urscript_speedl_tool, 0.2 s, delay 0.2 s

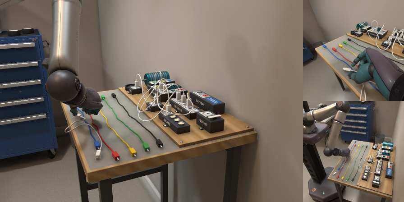R -234 334 844, -41 77 48, 67 -10 73, 9, tips 15 30 124, 15 64 125, 6 44 74, -10 40 66, -22 39 59. Base. Camera 1190, -1 34 94, 100 2 0

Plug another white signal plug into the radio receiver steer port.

speedl(in_tool([-0.010, -0.003, 0.047, 0.01, 0.02, -0.03]), a=5)
rq_move(232)
set_thumb([0.000, 0.000, 0.000])
set_index([0.000, 0.000, 0.000])
set_middle([0.000, 0.000, 0.000])
set_ring([0.000, 0.000, 0.000])
set_little([0.000, 0.000, 0.000])
set_base([0.000, 0.000, 0.00])
